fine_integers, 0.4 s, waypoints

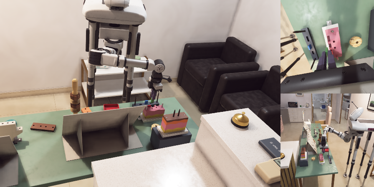R 597 260 140, 0 0 -100, 97 26 0, 7. Base. Camera 1952 -63 1061, -82 14 -55, 9 99 12
59692,25960,13972,-19074,-24943,36,705,0,0,0

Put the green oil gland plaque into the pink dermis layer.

60982,26821,12771,-18999,-25027,33,4,62,-53,-5
